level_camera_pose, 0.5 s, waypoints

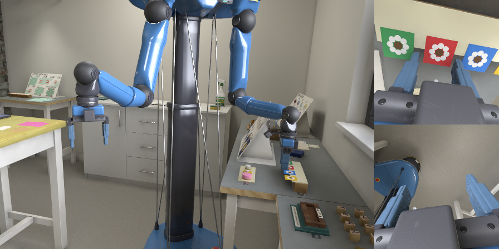R -312 280 916, 0 100 0, -92 0 -39, 94. L 448 439 1213, 0 100 1, -24 0 -97, 55. Base. Camera 1318, 1 22 98, 100 -4 0
R422570479500600500408500461094 L612610553500600501476500403055 B500500500

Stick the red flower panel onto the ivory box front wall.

L612611553500600500476500403043
